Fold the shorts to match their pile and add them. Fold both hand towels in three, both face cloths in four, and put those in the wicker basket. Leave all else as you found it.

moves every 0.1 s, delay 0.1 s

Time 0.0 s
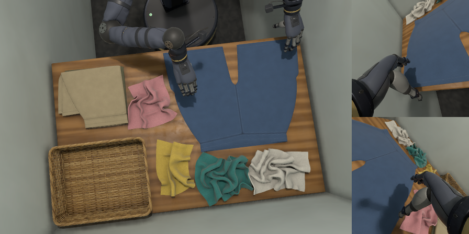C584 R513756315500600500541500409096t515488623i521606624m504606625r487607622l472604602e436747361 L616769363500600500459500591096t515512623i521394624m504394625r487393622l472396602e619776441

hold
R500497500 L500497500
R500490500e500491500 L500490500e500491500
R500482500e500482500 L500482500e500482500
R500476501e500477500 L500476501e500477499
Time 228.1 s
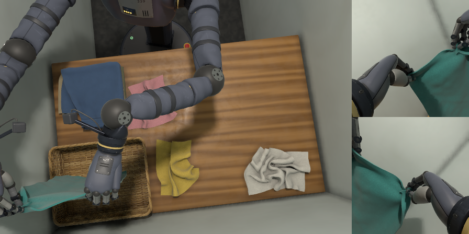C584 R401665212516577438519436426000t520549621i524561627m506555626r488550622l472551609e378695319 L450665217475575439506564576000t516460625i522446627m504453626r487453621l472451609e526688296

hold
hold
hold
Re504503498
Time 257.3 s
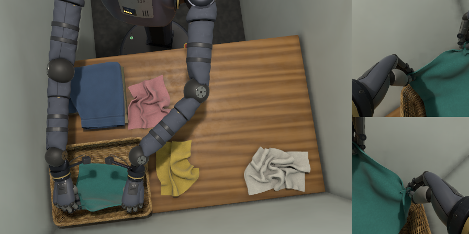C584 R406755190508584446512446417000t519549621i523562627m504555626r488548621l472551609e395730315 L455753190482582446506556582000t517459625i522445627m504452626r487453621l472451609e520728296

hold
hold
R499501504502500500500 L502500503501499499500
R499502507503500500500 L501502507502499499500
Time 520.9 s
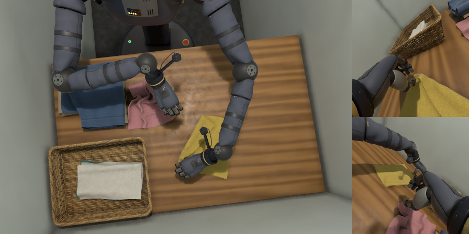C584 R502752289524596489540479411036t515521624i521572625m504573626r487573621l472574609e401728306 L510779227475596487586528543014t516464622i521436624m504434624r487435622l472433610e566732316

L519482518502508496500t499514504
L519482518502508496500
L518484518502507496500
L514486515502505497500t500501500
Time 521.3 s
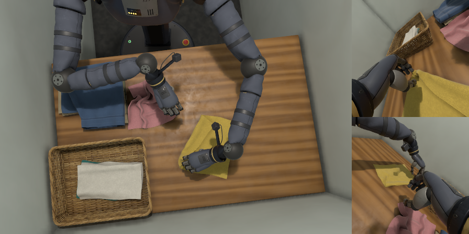C584 R502752289524596489540479411036t515521624i521572625m504573626r487573621l472574609e401728306 L519772235481598492592521532024t515472624i521434625m504433625r487433622l472431610e573727319

L510491511501504498500
L505495505
hold
L500499500
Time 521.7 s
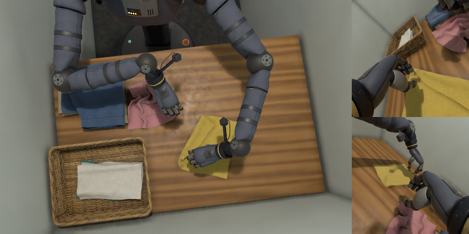C584 R502752289524596489540479411036t515521624i521572625m504573626r487573621l472574609e401728306 L523768240484598494595517527025t515473624i521434625m504433625r487432622l472431610e577724321

hold
hold
hold
R501501499t500505500i500495500m500494500r500495500l500495500 L504501500501497500500t500502500i500498500m500499500r500499500l500498500
R501502497499499501500 L509501500501494500500t500504500i500495500m500496500r500496500l500495500
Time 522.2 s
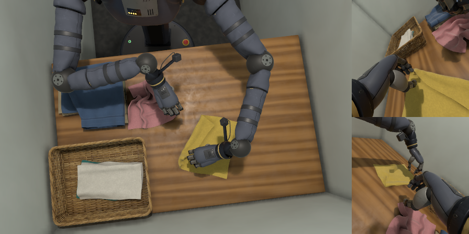C584 R502752289524596489540479411036t515521624i521572625m504573626r487573621l472574609e401728306 L523767240483598495595517527025t515473624i521434625m504433625r487432622l472431610e577724321

R502503496499497501500t500505500i500495500r500495500l500495500 L514501501501490499500t500504500m500496500
R504504495499497501500t500505499m500498499 L518501501501487498500t500504500m500496500r500496500
R504505494498497501500t501516496i500492498m500495498 L519503501501487498500t500505500i500496500m500496500r500496500l500496500
R504505493498496501500t500501500i500499500m500499500 L518503501501487499500m500496500e515493514
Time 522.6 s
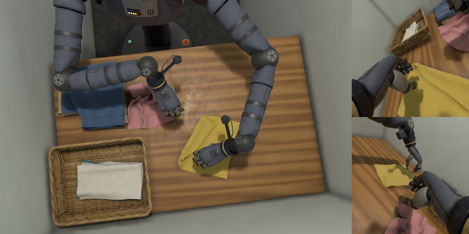C584 R503754287523597488544479413024t515528624i521567625m504566625r487567621l472569609e401728306 L530768240486599494589515542034t515477624i521429625m504429625r487428622l472426610e581723325

R504506492498496501500t500497501m500501500 L517504501501486499500t500505500i500495500m500495500r500495500l500495500e514494513
R504506493498497501500e501497499 L517503501501486498500
R505506494498497501500m500501500 L516504501501486498500t500506500i500494500m500495500r500494500l500494499
R505505493499497501500 L515503501501486498500t500503500i500497500m500497500r500497500l500497499
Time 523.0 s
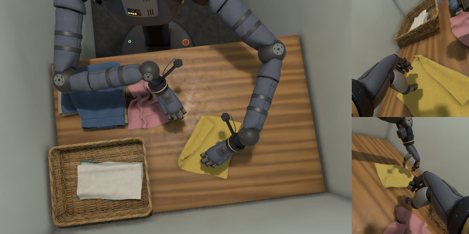C584 R505756284522597486549477416023t515528624i521566625m504566625r487567621l472569609e402728306 L538770240490599493579512560044t515483624i521424625m504423625r487423622l472421610e587722330

R506506492499496501500 L514504501501487498500t500506500i500494500m500494500r500494500l500494500
R506507492498496501500 L513504501501487498500t500503500i500497500m500497500r500497500l500497500
R507509491497495501500 L515506502501486499500t500506500i500494500m500494500r500494500l501497501
R509510489497494501500 L516508502501486499500t500503500i500497500m500497500r500497500l500498500
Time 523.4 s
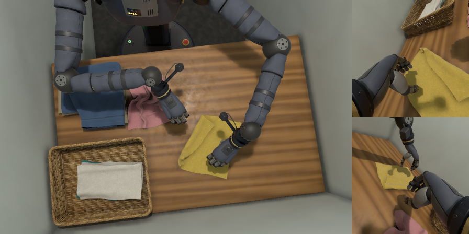C584 R508759280521597485554476419024t515528624i521566625m504566625r487567621l472569609e403728306 L544772240494600493566509575055t515488624i521418625m504418625r487418622l472415609e591720334

R513511487497493501500 L518511503502487499500t500506500i500495500m500495500r500495500l500495500
R516513487496493501500 L519513503502487499500t500503500i500497500
R517515487496492500500 L518515503502487499500t500505500i500495500m500495500r500495500l501498500
R518515487496492500500 L515515502502488499500l500497499
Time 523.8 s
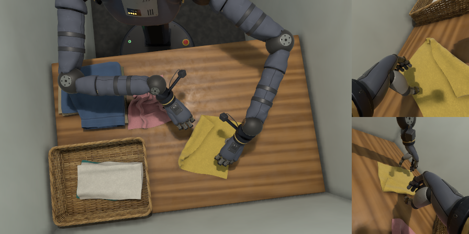C584 R514764275521596483563473427024t515528624i521566625m504566625r487567621l472569609e406729306 L552777242496600495549507587065t515493624i521413625m504413625r487413622l472410609e593719338

R518514487496492500500 L511513502502488498500t500505500i500496500m500496500r501496500l500496499
R518514487496493500500 L508512501501489498500
R515512488497495500500 L503509500501493499500e500497500
R512509491498497499500 L501507500501497500500
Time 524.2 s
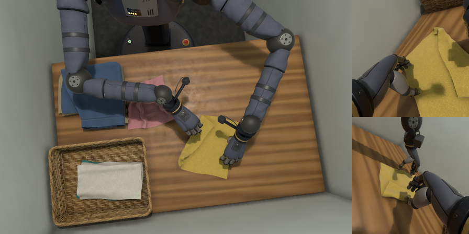C584 R521771269523595480570470436024t515528624i521566625m504566625r487567621l472569609e412731306 L556782242499600497534504594074t515498625i521409625m504409625r488408622l472407608e594720339

R510508491499497499500 L500505500500499500500
R511508492e511498500 L499506501
R511508491499498499500 L499505500
R511508492499498499500 L500505500
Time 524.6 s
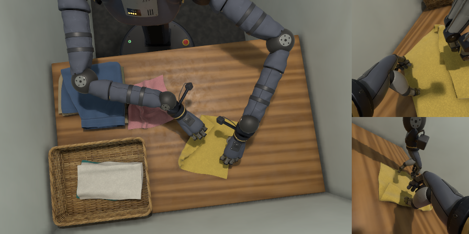C584 R526774265524595480573468439024t515528624i521566625m504566625r487567621l472569609e417731306 L556785242499600497533503594075t515498625i521409625m504409625r488408622l472406608e594720339

R510509492500498499500 L500505500
R511508492500498499500 L499504500
R510508491499498499500 L500503500
R511507492499498499500 L500504500
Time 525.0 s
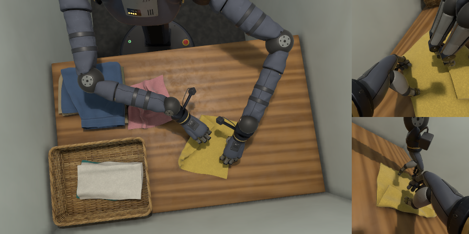C584 R531778261526595480574467442024t515528624i521566625m504566625r487567621l472569609e423732307 L556787242499600497533503594075t515498625i521409625m504409625r488408622l472406608e594721339

R511508492499498499500 L500504500
R511508492499498500500 L500503500
R508507493500498500500 L500502500
R506504495 L500502500
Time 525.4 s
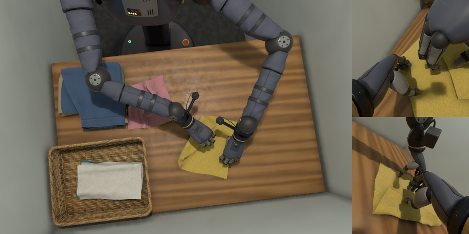C584 R536782258527594480576466444024t515528624i521566625m504566625r487567621l472569609e429732308 L557788242499600497533503594075t515498624i521409625m504409625r488408622l472406608e593721338

Lt501500500
L500502501
Lt501499500
hold
R500501499
R501504499
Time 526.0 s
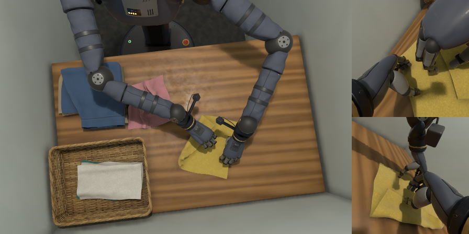C584 R537782257527594480576466445024t515528624i521566625m504566625r487567621l472569609e432732309 L557788242499600497533503594075t515498624i521409625m504409625r488408622l472406608e593721338

R502507499501500501500
R502509500501500502500e507506504
R502508500501500502500e505508505
R501505500
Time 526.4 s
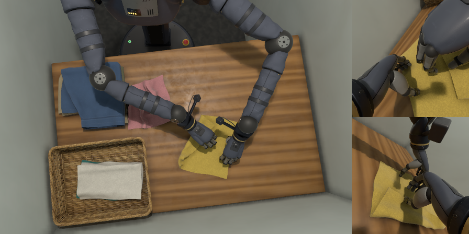C584 R538785256526595481577468444024t515528624i521566625m504566625r487567621l472569609e434733310 L557788242499600497533503594075t515498624i521409625m504409625r488408622l472406608e593721338

R500502499
hold
hold
R497501501
R494501502
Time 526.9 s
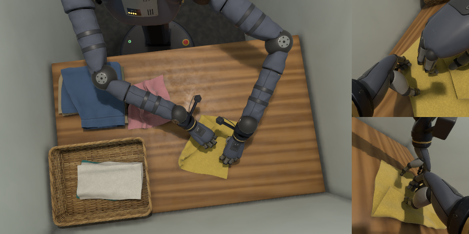C584 R538786257525595482577469444023t515528624i521566625m504566625r487567621l472569609e434734310 L557788242499600497533503594075t515498624i521409625m504409625r488408622l472406608e593721338

R491501503t500498500
R489501505
R488501505
R488500505t499496501 Lt501500500
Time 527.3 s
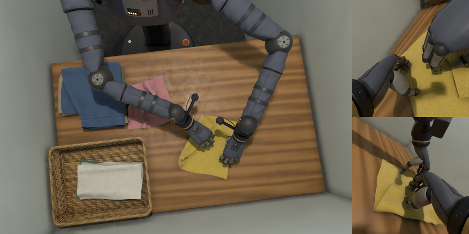C584 R534786258525595482577469444021t516530624i521566625m504566625r487567621l472569609e430735310 L557788242499600497533503594075t515498624i521409625m504409625r488408622l472406608e593721338

R487500505t499495501
R488501505t499495501
R488501505t499495501
R488501505
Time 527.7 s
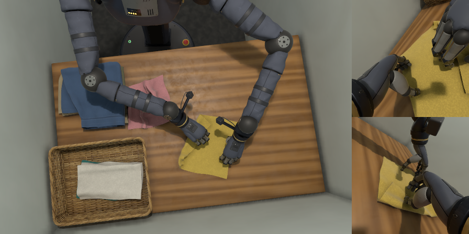C584 R529786260525595481577469444022t515529624i521566625m504566625r487567621l472569609e423737309 L557788242499600497533503594075t515498624i521409625m504409625r488408622l472406608e593721338

R487501505t499495501
R487501505
R490501504
R493501503t499495500 L500502500
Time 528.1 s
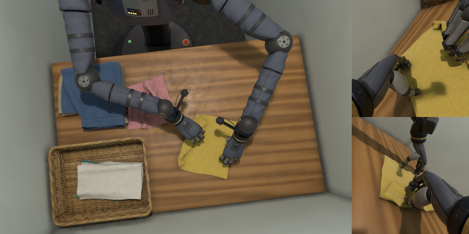C584 R524786263525595481577469444023t515528624i521566625m504566625r487567621l472569609e417738309 L557788242499600497533503594075t516498624i521409625m504409625r488408622l472406608e593721338

hold
Rt499494501
Lt499499501
hold
R500501500
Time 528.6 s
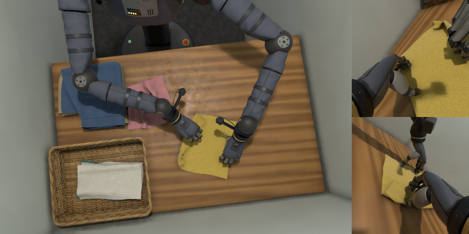C584 R522786263525595482577469444024t515527624i521566625m504566625r487567621l472569609e415739309 L556788242499600497533503594075t516498625i521409625m504409625r488408622l472406608e593721338

R497501501 Lt498499500
R494501502 Lt499500500i500502500r500502500l500502501
R491501503 Lt499493500i500506500m500503500r500506500l500506502
R488501504 Lt500485500i500510500m500505499
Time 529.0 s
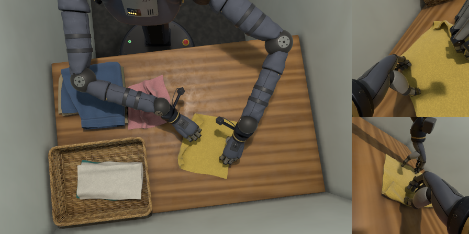C584 R520786264525595482577469444024t515527624i521566625m504566625r487567621l472569609e413739309 L556788242499600497533503594074t516498625i521410625m504409625r488409622l472407608e593721338

R487501504e486498500 Lt500482500i500510501m500506500r500505500l500505501
R487501504 Lt499488500i500506500m500505500r500505500l500505500
R487501504 Lt499494499i500504500m500505500r500507500l500507500
R488501505t501502500 Lt499498499i500504499m500507500r499510500l500509500
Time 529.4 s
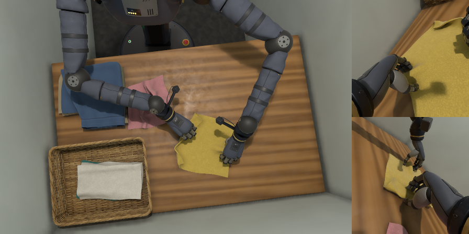C584 R515786266525595481577469444028t514523625i521566625m504566625r487567621l472569609e408739309 L556788242499600497533503594053t516485625i521420626m504415625r488416622l472415610e593721338

R491500504t501504499 Lt499499499l500507500
R493500503 Li500503500m500505500r500506500l500506500
Li500502500m500503500r500504500
R499500500t500501500 Lr500503500l500503500
